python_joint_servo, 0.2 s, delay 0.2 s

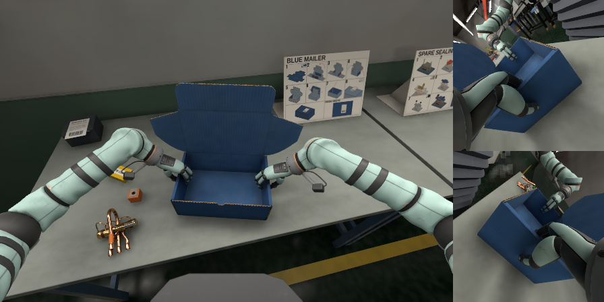R joints 38 52 -45 103 109 -68 -28, 417 -132 914, 1 11 -99, 8 99 11, 17, tips 12 27 103, 18 56 105, 3 57 105. L joints 37 45 -36 94 117 -85 -35, 439 150 916, 0 -10 -99, 6 99 -10, 16, tips 13 -26 104, 17 -55 106, 4 -55 105. Torso joints 316. Base. Head 0 45. Camera 104 0 1443, 66 0 -75, 0 -100 0
right.servo_j([0.666, 0.906, -0.782, 1.803, 1.895, -1.181, -0.483])
right.gripper.move(0.017)
right.move_thumb(0.012, 0.027, 0.103)
right.move_index(0.018, 0.056, 0.105)
right.move_middle(0.003, 0.057, 0.105)
left.servo_j([0.651, 0.792, -0.622, 1.633, 2.034, -1.479, -0.615])
left.gripper.move(0.016)
left.move_thumb(0.013, -0.026, 0.104)
left.move_index(0.017, -0.055, 0.106)
left.move_middle(0.004, -0.055, 0.105)
torso.move(0.316)
base.move(0.000, 0.000, 0.000)
head.move(0.000, 0.786)

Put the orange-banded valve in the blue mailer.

right.servo_j([0.812, 1.063, -0.784, 1.965, 1.980, -1.287, -0.231])
right.gripper.move(0.065)
right.move_thumb(0.013, 0.001, 0.104)
right.move_index(0.018, 0.077, 0.105)
right.move_middle(0.003, 0.079, 0.105)
left.servo_j([0.760, 0.948, -0.640, 1.825, 2.098, -1.536, -0.353])
left.gripper.move(0.044)
left.move_thumb(0.013, -0.011, 0.104)
left.move_index(0.017, -0.068, 0.106)
left.move_middle(0.004, -0.067, 0.105)
